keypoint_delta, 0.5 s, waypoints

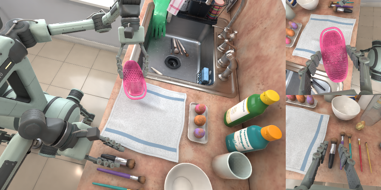R -30 512 55, 70 69 -18, -26 0 -97, 34. L 15 474 345, 11 77 -63, -98 0 -18, 77. Camera 591, 9 88 47, 99 -11 0

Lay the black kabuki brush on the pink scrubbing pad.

R487504497499501502500501502 L502499479503501503485500492
